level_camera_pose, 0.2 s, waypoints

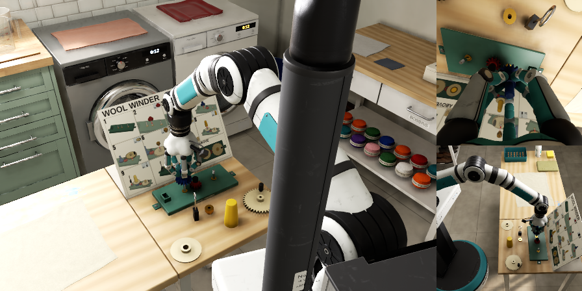R -112 853 1027, 1 100 -1, -99 1 13, 18, tips 0 -16 146, 16 -5 146, 11 14 146, -10 14 146, -15 -5 147. Base. Camera 960, 0 59 81, 100 0 0
R472713507501600499401501513018t500500500i500500500m500500500r500500500l500500500 B500500500

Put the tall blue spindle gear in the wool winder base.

R472714508500600500400500506003t500509495i485504492m490487491r507489493l514506492
